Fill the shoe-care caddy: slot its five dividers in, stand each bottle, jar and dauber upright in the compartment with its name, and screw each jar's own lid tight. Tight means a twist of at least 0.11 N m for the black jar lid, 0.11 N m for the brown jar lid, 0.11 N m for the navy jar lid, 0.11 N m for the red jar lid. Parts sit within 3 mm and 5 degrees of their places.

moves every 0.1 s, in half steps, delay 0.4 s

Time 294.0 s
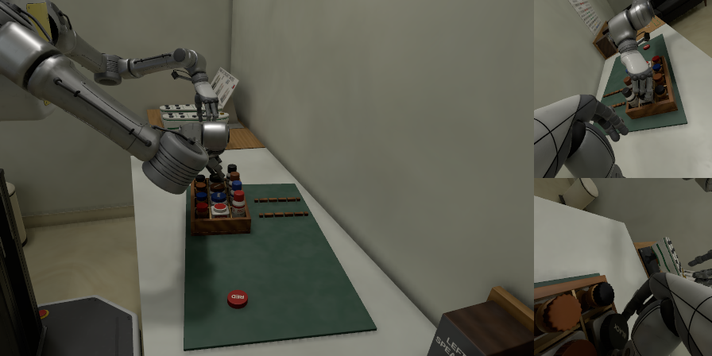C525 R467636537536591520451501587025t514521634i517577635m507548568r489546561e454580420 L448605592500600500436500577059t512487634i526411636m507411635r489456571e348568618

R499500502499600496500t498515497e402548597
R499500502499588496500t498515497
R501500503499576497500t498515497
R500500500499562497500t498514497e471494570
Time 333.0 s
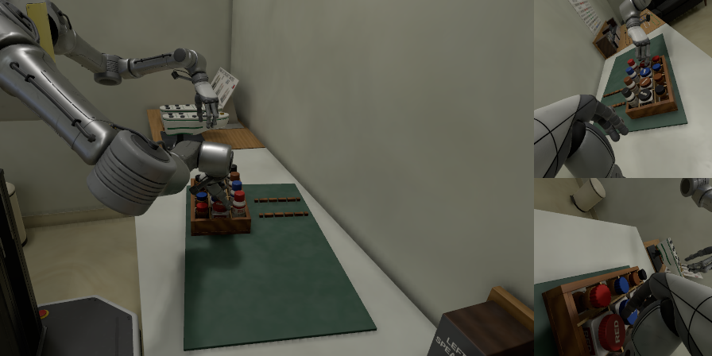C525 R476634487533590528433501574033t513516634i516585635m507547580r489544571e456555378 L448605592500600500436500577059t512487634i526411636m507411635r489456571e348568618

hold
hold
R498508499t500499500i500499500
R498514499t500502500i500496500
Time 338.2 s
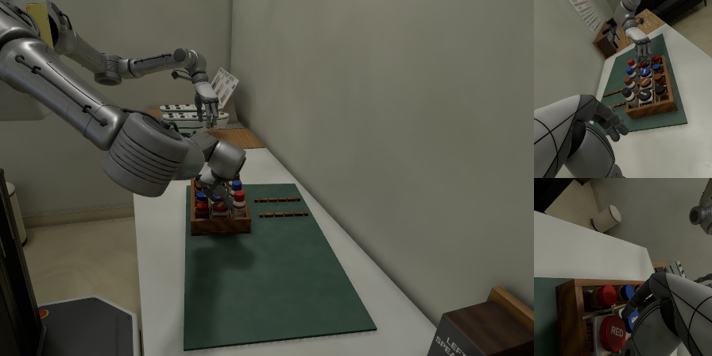C525 R476633487527590534422501562034t513516634i516585635m507547580r489543571e459552380 L448606593500600500436500577059t512487634i526411636m507411635r489456571e348568618

R498512499t500503500i500496500
R496514499t501504500i500495500
R497510497i500495500
Rt500503500i500495500
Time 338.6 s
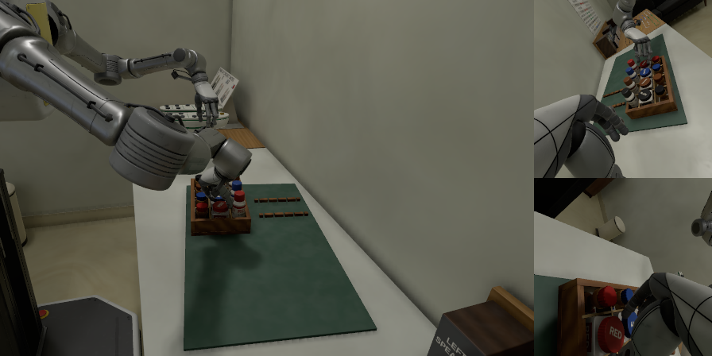C525 R475634487526590534420500560034t513516634i516585635m507547580r489543571e459552381 L448605592500600500436500577059t512487634i526411636m507411635r489456571e348568618

Rt500499500i500499500
R498498499t500505499i501494499m500500499r500500499
R500500500500504500500t501511498i502489498m500500496r500500497
R498502499498524499500t501514498i502486498
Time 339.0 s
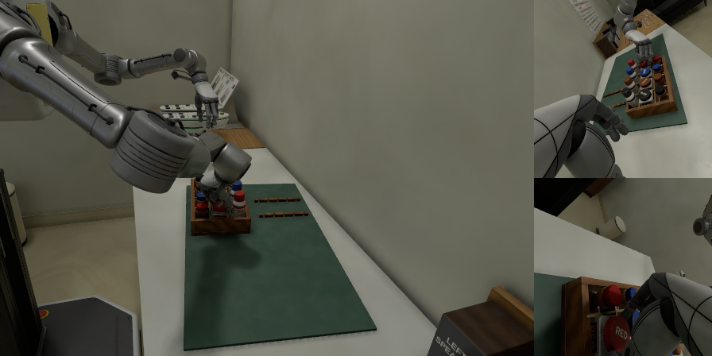C525 R475636487525590534420500560028t513519634i516580635m507547580r489543571e459554381 L448605592500600500436500577059t512487634i526411636m507411635r489456571e348568618

R496502501498546499500t500513498m500500497r500500497
R492500504500562500500t501513498i501485497m500500497r500500497e442574467
R492502506502570501500t501513498m500500497r500500497e407626469
R494502504503584499500t501514498i501486497m500500497r500501497e379660489
R496502505501598496500t501515498i501487498m500500497r500501497
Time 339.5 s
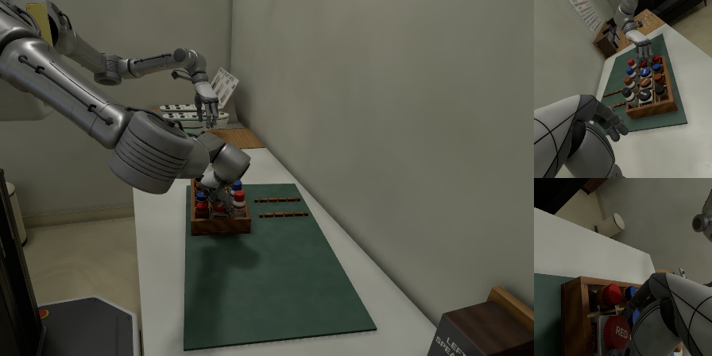C525 R475636487528591532424500565026t514521634i517579635m507548576r489543569e458554381 L448606593500600500436500577059t512487634i526411636m507411635r489456571e348568618

R500500506501608496500t501515498m500500497r500501497
R502500505501610496500t501515497m500500497r500501497
R502500505499602496500t501515497i502487497m500501497
R505500504499592497500t501514497r500501499
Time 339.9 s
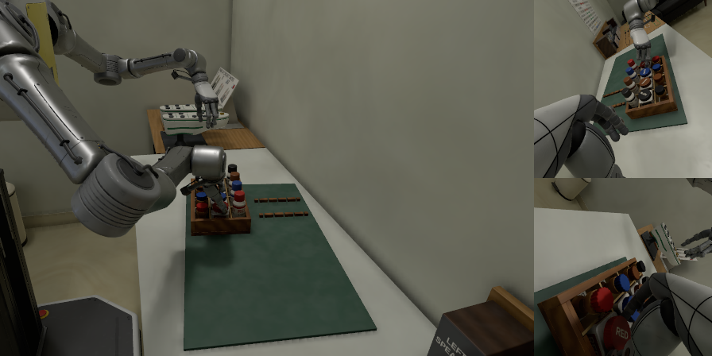C525 R475636488539591512471500596026t514521634i516578635m507548572r489544564e436583377 L448605592500600500436500577059t512487634i526411636m507411635r489456571e348568618

R503500503499580497500t501514497r500502499
R504500501497568497500t501514498
R500500500497542497500t501515498
R498498499499518497500t501515498
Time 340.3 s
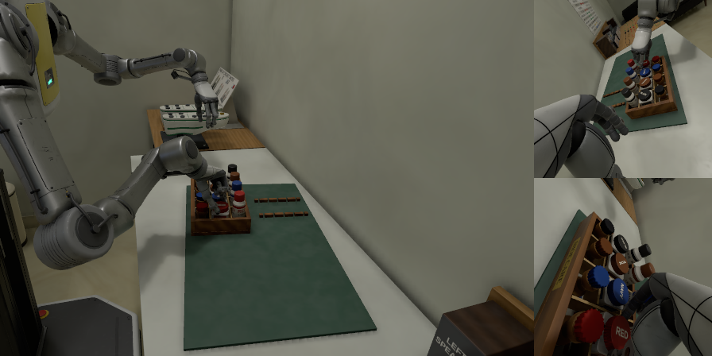C525 R475636488537591483542500591026t514521634i516578635m507548568r489545561e413607397 L448605593500600500436500577059t512487634i526411636m507411635r489456571e348568618

Rt501516497
Rt501515497
Rt501513498i501489498
R501498498t500505499i500495499
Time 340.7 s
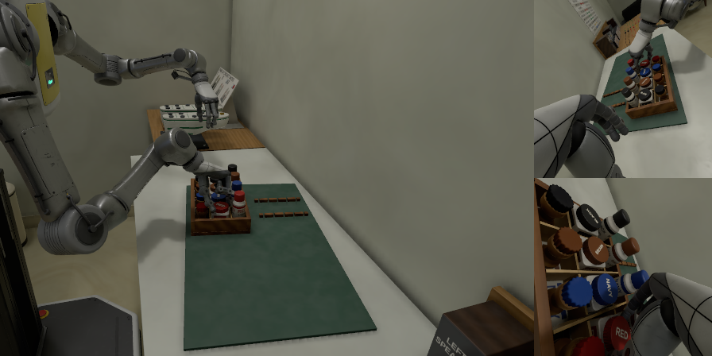C525 R475637488528591470574500568027t514520634i517578635m507549568r489547560e407612410 L448606593500600500436500577059t512487634i526411636m507411635r489456571e349568617

Rt500499500i500499500
Ri500501500
Rt500499500
Ri500501500
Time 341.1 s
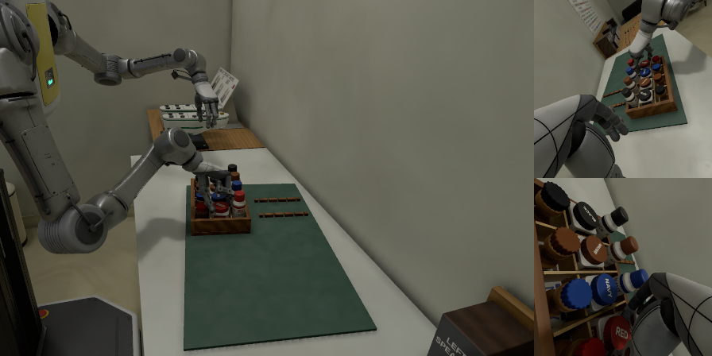C525 R476637488528591469574500567028t514520634i516578635m507549568r489547560e407612410 L448605593500600500436500577059t512487634i526411636m507411635r489456571e348568618

Rt500499500i500502500
R499496497t499496500i500504500
R499492497500498500500
R497488497500482500500t500498500i500503500m500499503r500499503
R496484494500460500500t500501500i500502500m500499507r500499505
R494488492500438500500m500498508r500499506e545464414
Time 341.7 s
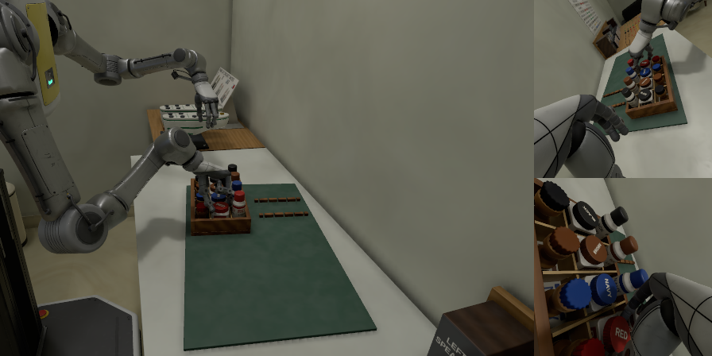C525 R476636488528591469574500567032t513517634i516581635m507549568r489547560e407612410 L448606593500600500436500577059t512487634i526411636m507411635r489456571e348568618

R495494490500424500500m500500507r500499506e563446395
R498498489502410501500i500501500m500500505r500499505
R497498490501400503500r500498504
R498498489501394503500
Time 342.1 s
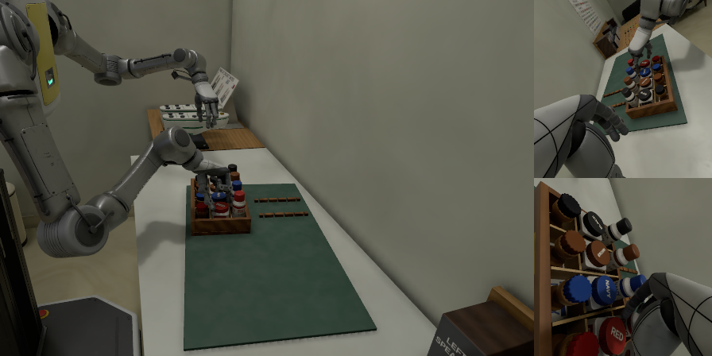C525 R475634488536590476555500584034t513515634i516584635m507547574r489546565e412609401 L448606593500600500436500577059t512487634i526411636m507411635r489456571e348568618

R498498487501392503500m500500501
R501496485502400505500r500500501
R505496485502412505500e618342504
R507496487501426504500e588382527
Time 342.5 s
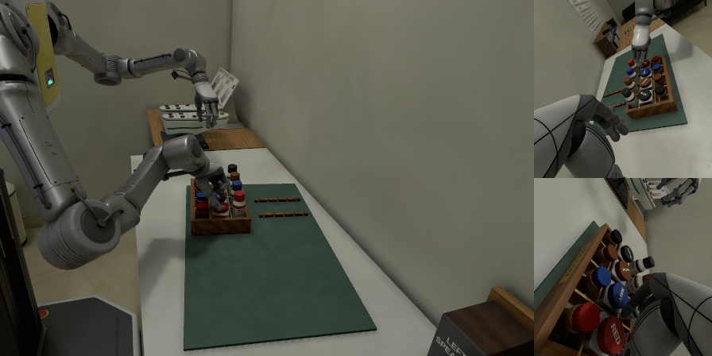C525 R475634488543590499500501600034t513516634i516585635m507547579r489544570e425596384 L448605592500600500436500577059t512487634i526411636m507411635r489456571e348568618

R505494491501436504500
R501494496501458504500
R498494499
hold
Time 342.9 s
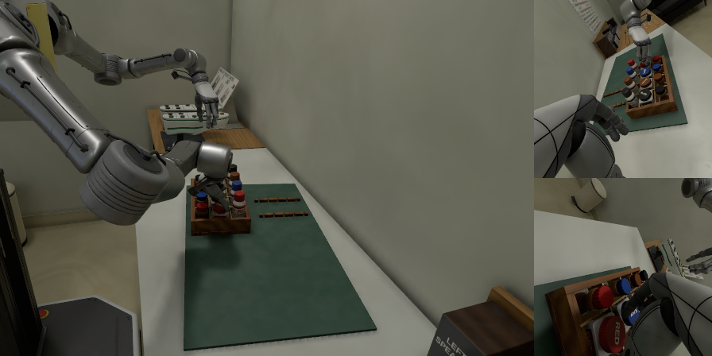C525 R475634486535590526437502578034t513516634i516585635m507547580r489544571e450564375 L448605592500600500436500577059t512487634i526411636m507411635r489456571e348568618

hold
R498506499i500499500
R497514501t501503500i500496500
R497514501t501504500i500495500
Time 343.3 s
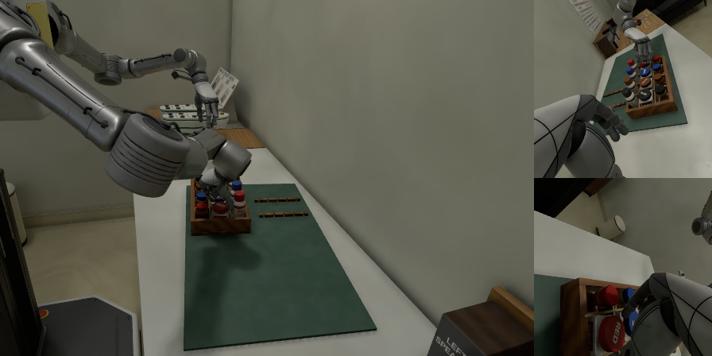C525 R476633486526590534420500560034t513516634i516585635m507547580r489544572e458554380 L448605592500600500436500577059t512487634i526411636m507411635r489456571e348568618

R498508499i500496500
Rt501503500i500496500
Rt501503500i500496500
Rt501504500i500501500
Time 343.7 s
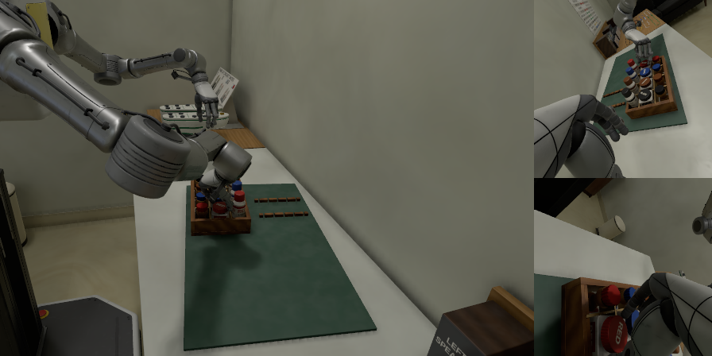C525 R475636487525591534420500560030t513518634i516582635m507547580r489544572e458556381 L448606593500600500436500577059t512487634i526411636m507411635r489456571e348568618

R498500499500502500500t500503500i500497500r500500499
R498502499500522500500t500508499i501491499m500500497r500500497
R496504501500546500500t501512497i502485497
R492502504501564498500t501513497m500500496r500500497
R491500507501574498500t501514497i502484497m500500497r500500497e418610475
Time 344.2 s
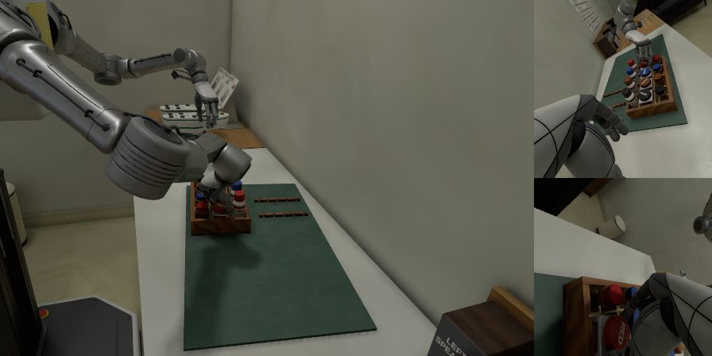C525 R475636487526591533421500561027t514521634i516581635m507547580r489544571e457556381 L448605592500600500436500577059t512487634i526411636m507411635r489456571e348568618

R492500510503588499500t501515498m500500497r500500497e381656494
R497502508503600499500t501515498i501486498m500500497r500500497
R498500506501608496500t501515498m500500497r500501497
R500500506499608496500t501516497i501487497m500500497r500501497
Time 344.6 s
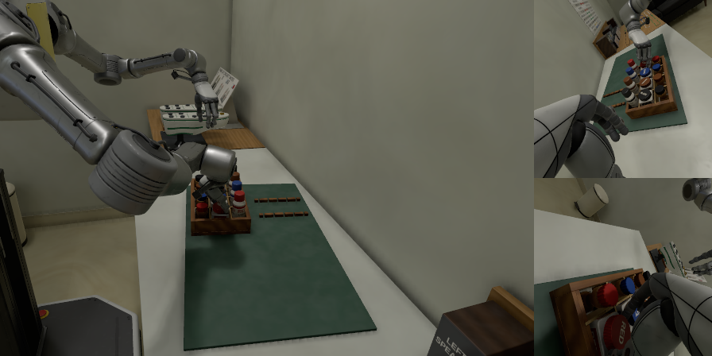C525 R475637487535591522445501583025t514521634i517578635m507547576r489544568e453561377 L448605593500600500436500577059t512487634i526411636m507411635r489456571e348568618

R502500505499600496500t501516497m500500497r500501497
R502500505499588497500t501515497m500500497
R503500503499576497500t501515497m500501497r500501498
R502500501497562497500t501515497
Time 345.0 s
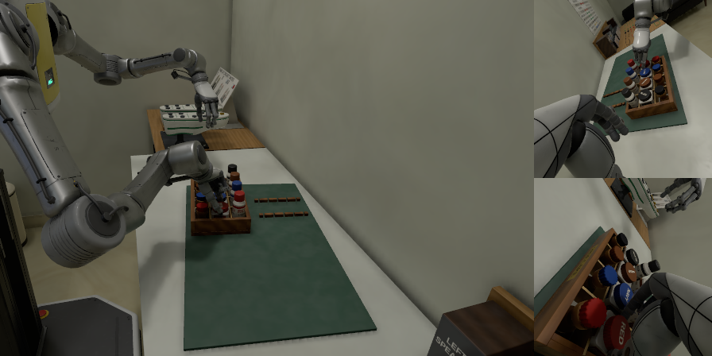C525 R475637488540591492520500598025t514521634i517578635m507547572r489545563e422598386 L448605592500600500436500577059t512487634i526411636m507411635r489456571e348568618

R501500498497538497500t501516497m500501499r500501499
Rt501516497
R499500497t501516497
Rt501516497
